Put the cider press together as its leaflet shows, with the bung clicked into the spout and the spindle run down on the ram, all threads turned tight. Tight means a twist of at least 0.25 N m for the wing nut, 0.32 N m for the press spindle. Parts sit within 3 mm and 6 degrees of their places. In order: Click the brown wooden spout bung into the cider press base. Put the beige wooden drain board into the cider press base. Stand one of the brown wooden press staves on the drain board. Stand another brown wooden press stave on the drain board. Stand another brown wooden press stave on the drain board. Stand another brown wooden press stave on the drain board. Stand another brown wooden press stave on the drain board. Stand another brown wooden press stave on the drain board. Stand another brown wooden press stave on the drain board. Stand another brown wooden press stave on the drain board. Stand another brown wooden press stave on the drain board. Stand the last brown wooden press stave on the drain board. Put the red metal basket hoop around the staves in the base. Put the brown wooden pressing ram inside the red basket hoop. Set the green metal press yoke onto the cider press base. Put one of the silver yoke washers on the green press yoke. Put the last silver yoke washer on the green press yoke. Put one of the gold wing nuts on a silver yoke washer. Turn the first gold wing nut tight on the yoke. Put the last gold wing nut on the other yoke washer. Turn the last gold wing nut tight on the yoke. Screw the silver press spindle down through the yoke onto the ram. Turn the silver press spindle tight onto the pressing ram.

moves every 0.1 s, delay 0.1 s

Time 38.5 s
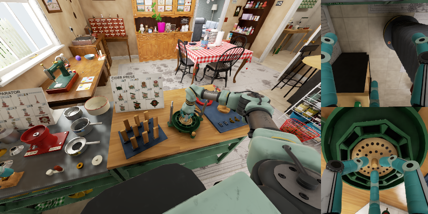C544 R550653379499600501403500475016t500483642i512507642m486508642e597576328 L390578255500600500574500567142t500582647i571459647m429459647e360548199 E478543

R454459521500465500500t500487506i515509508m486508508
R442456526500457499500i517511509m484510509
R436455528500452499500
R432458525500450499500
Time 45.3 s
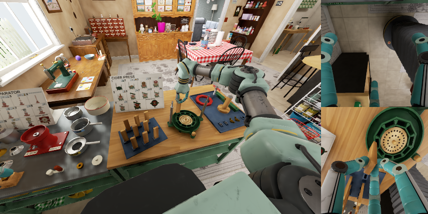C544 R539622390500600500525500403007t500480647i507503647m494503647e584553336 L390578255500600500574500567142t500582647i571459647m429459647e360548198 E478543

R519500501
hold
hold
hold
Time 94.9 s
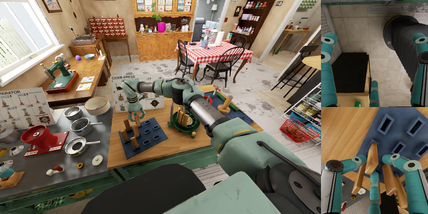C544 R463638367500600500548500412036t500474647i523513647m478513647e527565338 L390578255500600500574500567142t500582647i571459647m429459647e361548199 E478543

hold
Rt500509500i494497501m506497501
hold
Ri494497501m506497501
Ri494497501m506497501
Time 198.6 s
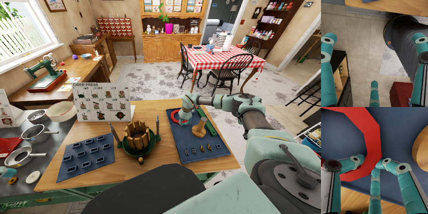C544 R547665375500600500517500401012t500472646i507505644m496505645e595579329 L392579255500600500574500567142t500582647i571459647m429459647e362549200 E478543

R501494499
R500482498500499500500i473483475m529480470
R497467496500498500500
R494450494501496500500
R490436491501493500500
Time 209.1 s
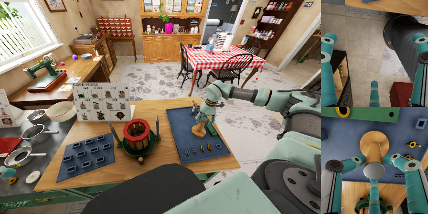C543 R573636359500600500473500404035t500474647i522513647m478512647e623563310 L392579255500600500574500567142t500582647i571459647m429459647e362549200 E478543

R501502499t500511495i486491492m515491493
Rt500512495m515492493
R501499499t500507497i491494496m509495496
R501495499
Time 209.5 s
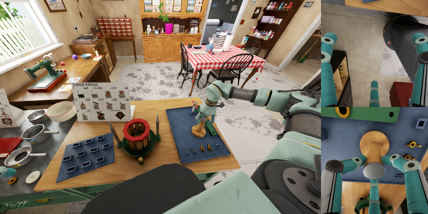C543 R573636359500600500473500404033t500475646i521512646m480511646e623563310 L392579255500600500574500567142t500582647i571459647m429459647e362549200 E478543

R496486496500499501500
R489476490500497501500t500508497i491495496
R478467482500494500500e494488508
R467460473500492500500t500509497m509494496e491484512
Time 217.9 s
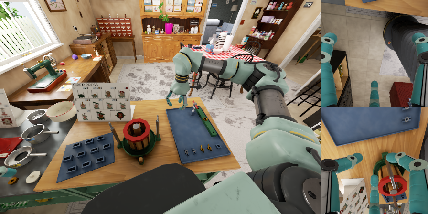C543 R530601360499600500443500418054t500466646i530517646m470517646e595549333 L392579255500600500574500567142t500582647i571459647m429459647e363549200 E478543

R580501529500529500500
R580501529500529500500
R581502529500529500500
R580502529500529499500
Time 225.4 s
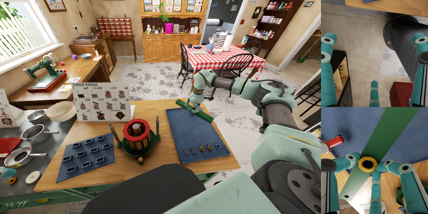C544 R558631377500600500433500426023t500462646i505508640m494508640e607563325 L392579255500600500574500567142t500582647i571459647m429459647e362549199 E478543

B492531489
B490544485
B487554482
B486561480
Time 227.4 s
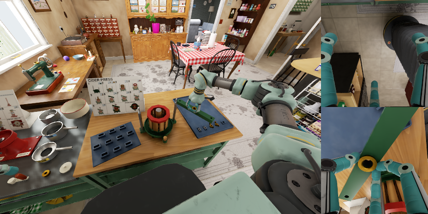C543 R561630379500600500433500426022t500462646i506508641m494508640e610563327 L394579256500600500574500567142t500582647i571459647m429459647e365548204 E478543

hold
hold
hold
Ri496479490m505479489
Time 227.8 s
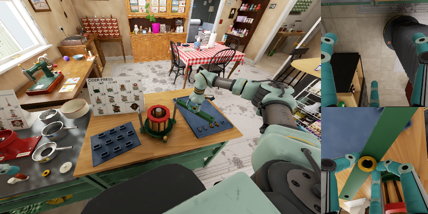C543 R561631379500600500433500426022t500462646i506507640m494507640e609563326 L394579257500600500574501567142t500582647i571459647m429459647e364548204 E478543

R501496499 L502501498
R499491501500497500500
R496483504500494500500
R489469508500488500500
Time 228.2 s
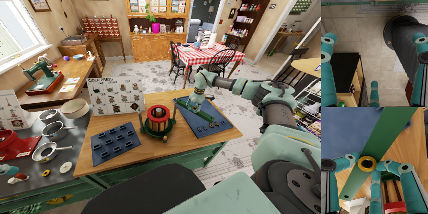C543 R561630379500600500433500426022t500461646i506507640m494507640e610562327 L394579256500600500574500567142t500582647i571459647m429459647e365548204 E478543

R482455511501483500500
R477442514501478500500
R473437514501475499500
R469439513500473499500 L502500499
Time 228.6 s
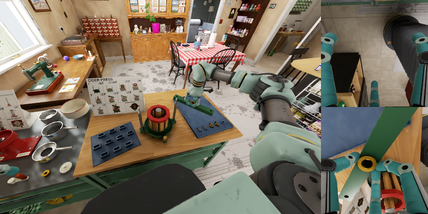C543 R556618382499600500446500416022t500461646i506507640m494507640e605556329 L394579256500600500574500567142t500582647i571459647m429459647e364548204 E478543

R462446509500473499500
R453461502500473500500
R444475493500473500500
R438488483500473500500
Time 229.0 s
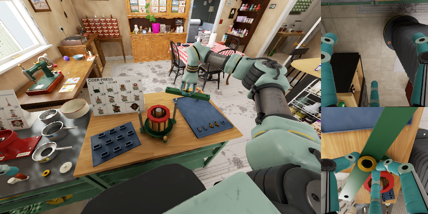C543 R544600386500600500474500403022t500461646i506507640m494507640e595546335 L394579256500600500574500567142t500582647i571459647m429459647e365548204 E478543

R435494475501474500500
R435497468501474500500
R438498464501474500500
R444500465500476500500
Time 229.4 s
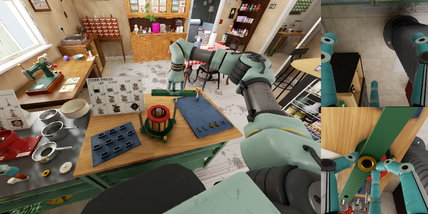C543 R522597380500600500505500400022t500461646i506507640m494507640e584543339 L394579256500600500574500567142t500582647i571459647m429459647e365548204 E478543

R453501469500479500500
R466502477500485500500
R479502485500491501500
R491501493500496501500t500534486i496479491m505480490
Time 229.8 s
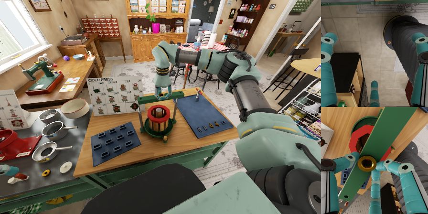C543 R505597369501600500530500404022t500461646i506507640m494507640e574542341 L394579256500600500574500567142t500582647i571459647m429459647e365548204 E478543

R497500497
R501499499
hold
hold
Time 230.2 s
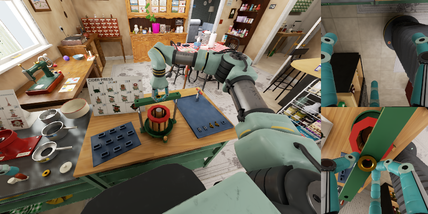C543 R502598368500600500533500406022t500461646i506507641m494507640e572543342 L394579256500600500574500567142t500582647i571459647m429459647e365548204 E478543

hold
hold
R503498499
hold
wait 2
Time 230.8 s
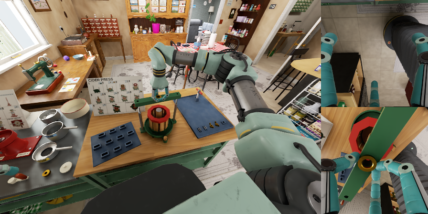C543 R503598368500600500533500406022t500461646i506507641m494507640e572543342 L394579256500600500574500567142t500582647i571459647m429459647e365548204 E478543

hold
R502500498501499500500
R502502498500499499500
R503503497499499498500
R502503497499499497500
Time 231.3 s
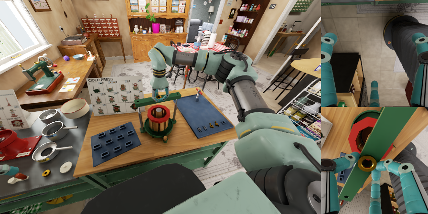C543 R503599367501600500534499406022t500461646i506507641m494507640e572543342 L394579256500600500574500567142t500582647i571459647m429459647e365548204 E478543

R502502497
hold
R502499499
hold
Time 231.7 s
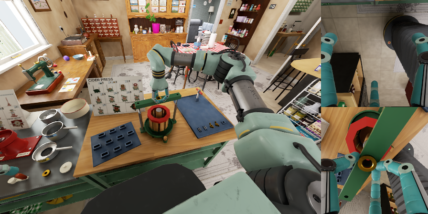C543 R503600367504600499534498406022t500461646i506507641m494507640e571543342 L394579256500600500574500567142t500582647i571459647m429459647e365548204 E478543

hold
R502500500
R502501500
R501503500500501500500
R501504499
R501505499
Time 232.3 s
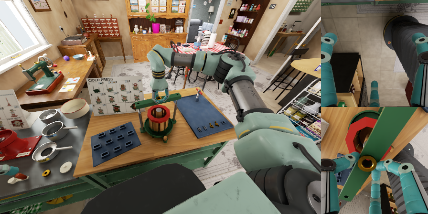C543 R503600367504600499534497406022t500461646i506507641m494507640e571543342 L394579256500600500574500567142t500582647i571459647m429459647e365548204 E478543

R502506499500500501500
R502505499
R502504499
hold
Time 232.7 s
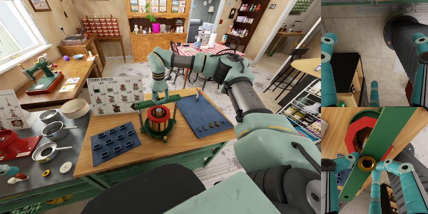C543 R503603367503600498534497406022t500461646i506507641m494507640e571545342 L394579256500600500574500567142t500582647i571459647m429459647e365548204 E478543

hold
hold
R502501499
R502505499
R502511499
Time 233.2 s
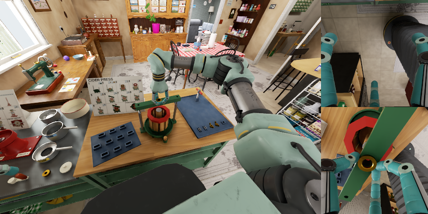C543 R503603367503600498534497406022t500461646i506507641m494507640e571545342 L394579256500600500574500567142t500582647i571459647m429459647e365548204 E478543

R502514500
R501517499
R501517499
R501515499t500533487i482486484m516487485
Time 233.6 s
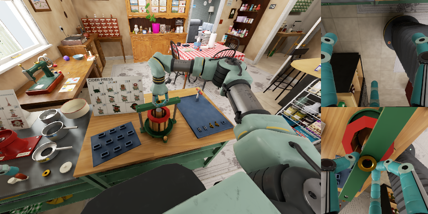C543 R503607367503600498534497406022t500461646i506507641m494507640e571548342 L394579256500600500574500567142t500582647i571459647m429459647e365548204 E478543

R501511499
R502506499
hold
hold
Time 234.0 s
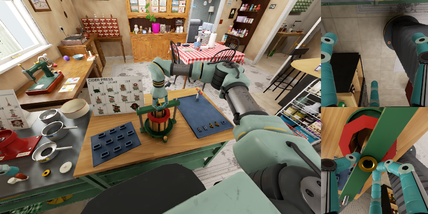C543 R503612367503600498534497406023t500463646i506509641m495509640e571551343 L394579256500600500574500567142t500582647i571459647m429459647e365548204 E478543

R502502499t500524492i487488489m513489490
Rt500508498i495496497m504496497
Rt500499500i501500500m499500500
Rt500498500i502501500m498501500
Rt500498500i502501500m498501500
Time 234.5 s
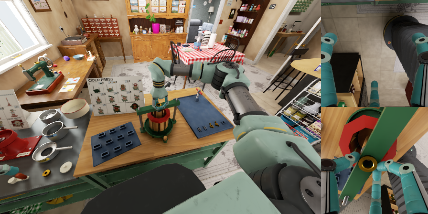C543 R503613367503600498534498406026t500460647i507510641m493510641e571551343 L394579256500600500574500567142t500582647i571459647m429459647e365548204 E478543

Rt500497500i503502500m497502500
Rt500490500i522510504m480509504
Rt500491500i525510505m476510505
Rt500497500i521507504m479508504
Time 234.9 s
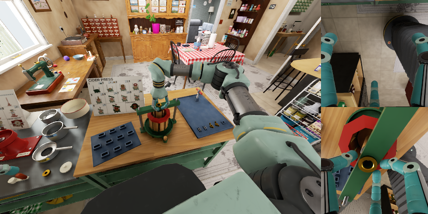C543 R503613367503600498534497406047t500453647i519515644m482515643e571551343 L394579257500600500574500567142t500582647i571459647m429459647e365548204 E478543

Rt500503500i511503502m488504502
Rt500506500
R502498500t500507500m497500501
R502494500i501501500
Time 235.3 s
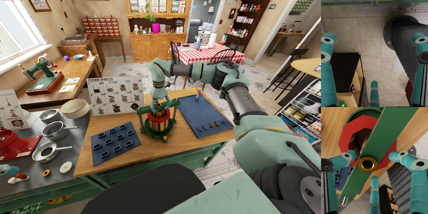C543 R503613367503600498534497406067t500456647i534520646m466520646e571551343 L394579256500600500574500567142t500582647i571459647m429459647e365548204 E478543

R502489500
R501485499
R501485499i501500500
R501488499
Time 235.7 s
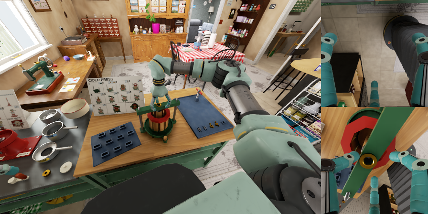C543 R503609367503600498534498406065t500459647i535521646m465520647e571549343 L394579256500600500574500567142t500582647i571459647m429459647e365548204 E478543

R502493499
hold
hold
R502501500
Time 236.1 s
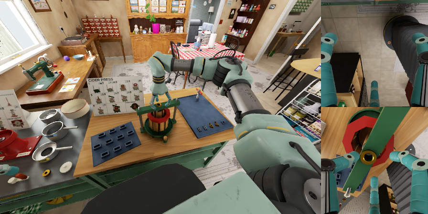C543 R503606367503600498534497406066t500459647i535520646m465520647e571547343 L394579256500600500574500567142t500582647i571459647m429459647e365548204 E478543

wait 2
Rt500498501i502501501m498501501
Rt500488503i510506503m490506503
Rt500475503i523513503m477513503
Rt500470500i529517499m471517499
Rt500475498i525514497m475514497
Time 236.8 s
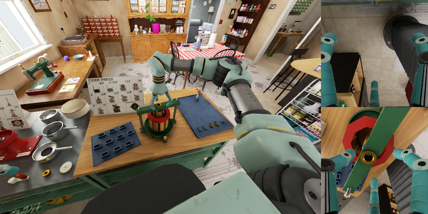C543 R503606367503600498534497406092t500446650i546527650m454527650e571547343 L394579256500600500574500567142t500582647i571459647m429459647e365548204 E478543

Rt500485497
Rt500490497
hold
Rt500498500
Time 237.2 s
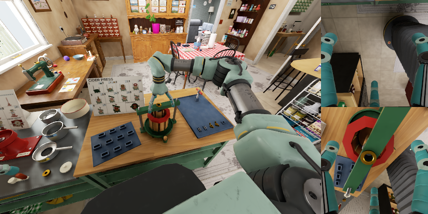C543 R503606367503600498534497406142t500420647i571541647m429540647e571547343 L394579256500600500574500567142t500582647i571459647m429459647e365548204 E478543

hold
R505498499500498500500t500513501i493496500m507496500
R511493499500495500500t500513500i490494500m510494500
R524485499499489500500t500510499i491495499m509495499
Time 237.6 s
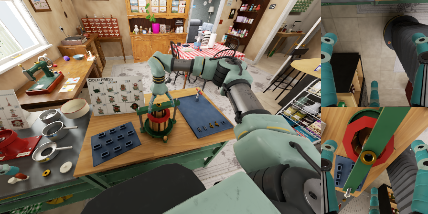C543 R503606367503600498534497406142t500421648i569540647m431539647e571547343 L394579256500600500574500567142t500582647i571459647m429459647e365548204 E478543

R540476498499482501500t500506499i491495499m508496499
R556472498499476501500t500506499i491495499m509495499
R569474497500471501500t500505500i490494500m510495500
R575486497500468501500t500506500i489494500m510494500
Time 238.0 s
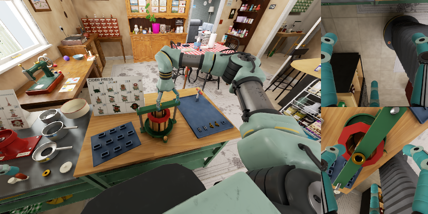C543 R514600367503600498549497413114t500434647i556532646m444532647e581542340 L394579256500600500574500567142t500582647i571459647m429459647e365548204 E478543

R576502497500467501500t500507500i489494500m511494500
R571522497499466501500t500508500i489494500m510494500
R564541498499466501500t500508500i489494496m510494497
R556556498499466500500t500508500i490494492m510494493
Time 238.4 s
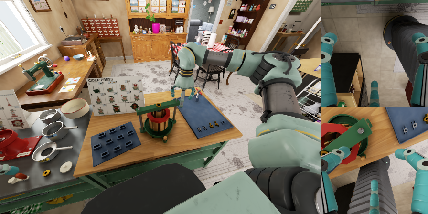C543 R537598366502600499578498437089t500442646i543525646m457525647e601541331 L394579257500600500574500567142t500582647i571459647m429459647e365548205 E478543

R551566498500466500500t500508500i489493487m511494489
R548571498500466501500t500510499i490494490m511494489
R547572498500466501500t500512493i490494494m510494493
R547573498500466501500t500512490i490495498m509494497
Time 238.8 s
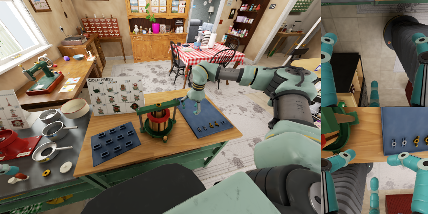C543 R555618365502600499596498471059t500453646i528516634m471517636e613550324 L394579257500600500574500567142t500582647i571459647m429459647e365548204 E478543

R547573498501466501500t500512488i495497499m505497499
R544571498501468501500t500511492i496498500m505497499
R540566499501472501500t500508496i497498500m504498500
R531554499500478501500t500506499
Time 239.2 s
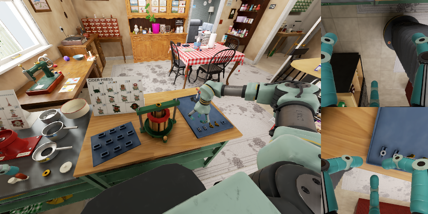C543 R570641365501600500600499510036t500470633i520511632m479512633e619559319 L394579257500600500574500567142t500582647i571459647m429459647e365548204 E478543

R521539500500485501500t500505500m502499500
R512524500t500504500
R506513500501496500500i499499499m502499499
Rt500505498i495497497m506497497
